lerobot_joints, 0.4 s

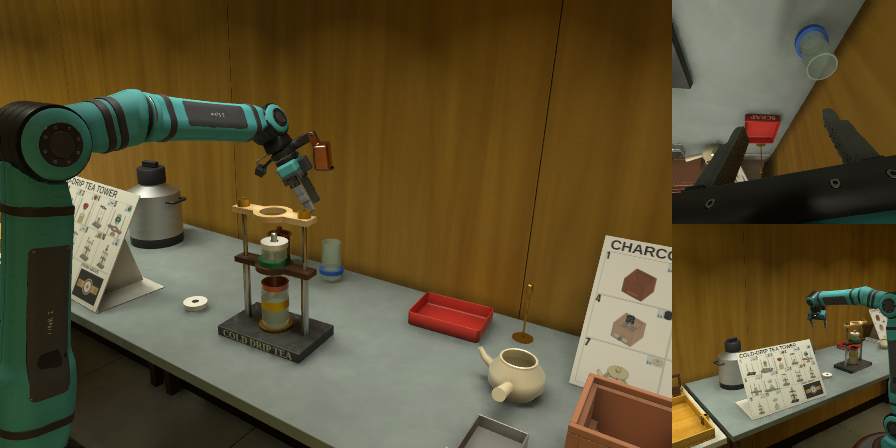R joints 11 5 93 -28 70 70, 723 -234 242, 13 -48 -87, 96 27 0, 80. Base. Camera -437 -763 610, 88 35 -32, 37 -93 1
{"j1.pos": 11.3, "j2.pos": 4.6, "j3.pos": 93.3, "j4.pos": -28.5, "j5.pos": 69.9, "j6.pos": 70.1, "grip.pos": 73, "forward.pos": 0.0, "left.pos": 0.0, "turn_left.pos": 0.0}

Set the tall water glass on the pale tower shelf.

{"j1.pos": 10.8, "j2.pos": 4.6, "j3.pos": 99.6, "j4.pos": -28.9, "j5.pos": 53.4, "j6.pos": 57.3, "grip.pos": 73, "forward.pos": 0.0, "left.pos": 0.1, "turn_left.pos": 0.0}
